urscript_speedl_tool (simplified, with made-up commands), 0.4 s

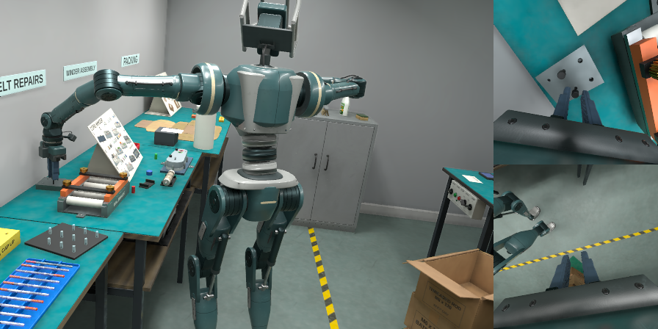R 220 399 1980, 0 100 0, 9 0 100, 22. L -652 590 1482, 0 100 0, 75 0 -67, 21. Base. Camera 644, 4 30 95, 99 -12 0

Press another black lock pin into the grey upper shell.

right: speedl(in_tool([0.000, 0.000, 0.000, 0.00, 0.00, 0.00]), a=5)
right: rq_move(204)
left: speedl(in_tool([0.000, 0.001, -0.015, 0.00, 0.00, 0.00]), a=5)
left: rq_move(236)
set_base([0.000, 0.000, 0.000])
